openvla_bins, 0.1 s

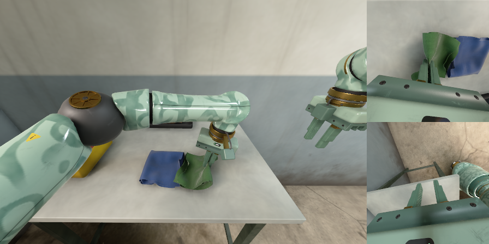R 400 54 371, 1 85 53, 0 53 -85, 29. L 82 141 417, -18 84 52, -94 -30 16, 4. Base. Head 0 32. Camera 1243, 0 -85 -52

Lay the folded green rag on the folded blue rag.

128 128 128 128 128 128 68 128 127 128 128 128 128 0 128 128 128 128 128
